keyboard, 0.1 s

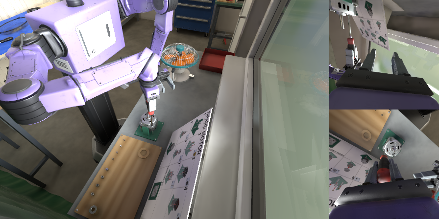R -55 526 474, 0 100 0, -39 0 92, 30. L 23 581 643, 44 6 -90, 90 1 44, 46. Base. Camera 755, 1 76 65, 100 -1 0

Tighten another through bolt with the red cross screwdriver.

R> s1 e12 x30
